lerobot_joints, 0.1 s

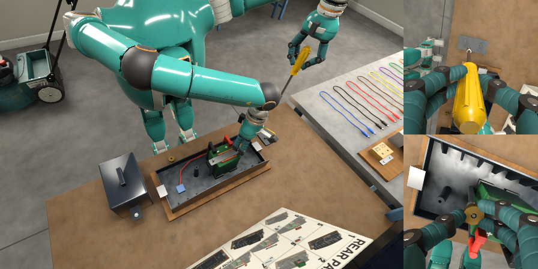R joints 113 13 -97 62 113 -76 133, 477 98 150, 1 -2 -100, 40 -92 3, 12, tips 0 -14 143, 12 16 146, -12 15 145. L joints 109 87 -72 103 -64 106 54, 391 317 364, 0 0 -100, 99 16 0, 13, tips 0 16 145, 12 -12 145, -12 -16 146. Torso joints 486. Base. Camera 704 -227 742, -46 31 -83, 47 88 6
{"right_j1.pos": 112.8, "right_j2.pos": 13.4, "right_j3.pos": -96.6, "right_j4.pos": 61.8, "right_j5.pos": 113.2, "right_j6.pos": -76.2, "right_j7.pos": 132.9, "right_grip.pos": 10, "right_thumb_x.pos": 0.0, "right_thumb_y.pos": -13.8, "right_thumb_z.pos": 143.2, "right_index_x.pos": 11.5, "right_index_y.pos": 15.9, "right_index_z.pos": 145.7, "right_middle_x.pos": -11.5, "right_middle_y.pos": 15.4, "right_middle_z.pos": 145.3, "left_j1.pos": 109.1, "left_j2.pos": 86.5, "left_j3.pos": -72.2, "left_j4.pos": 103.1, "left_j5.pos": -64.3, "left_j6.pos": 105.8, "left_j7.pos": 54.0, "left_grip.pos": 10, "left_thumb_x.pos": 0.0, "left_thumb_y.pos": 15.9, "left_thumb_z.pos": 144.8, "left_index_x.pos": 11.5, "left_index_y.pos": -11.9, "left_index_z.pos": 144.8, "left_middle_x.pos": -11.5, "left_middle_y.pos": -16.4, "left_middle_z.pos": 145.5, "t1.pos": 485.9, "forward.pos": 0.0, "left.pos": 0.0, "turn_left.pos": 0.0}

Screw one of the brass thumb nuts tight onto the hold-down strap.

{"right_j1.pos": 113.2, "right_j2.pos": 12.7, "right_j3.pos": -97.9, "right_j4.pos": 60.4, "right_j5.pos": 115.0, "right_j6.pos": -76.1, "right_j7.pos": 146.2, "right_grip.pos": 0, "right_thumb_x.pos": 0.0, "right_thumb_y.pos": 8.0, "right_thumb_z.pos": 131.3, "right_index_x.pos": 11.5, "right_index_y.pos": -4.8, "right_index_z.pos": 136.7, "right_middle_x.pos": -11.5, "right_middle_y.pos": -3.5, "right_middle_z.pos": 137.4, "left_j1.pos": 108.9, "left_j2.pos": 86.4, "left_j3.pos": -72.4, "left_j4.pos": 103.0, "left_j5.pos": -64.3, "left_j6.pos": 105.7, "left_j7.pos": 54.0, "left_grip.pos": 0, "left_thumb_x.pos": 0.0, "left_thumb_y.pos": -5.0, "left_thumb_z.pos": 134.9, "left_index_x.pos": 11.5, "left_index_y.pos": -1.8, "left_index_z.pos": 140.7, "left_middle_x.pos": -11.5, "left_middle_y.pos": 3.6, "left_middle_z.pos": 136.5, "t1.pos": 486.7, "forward.pos": -0.1, "left.pos": 0.2, "turn_left.pos": 0.0}
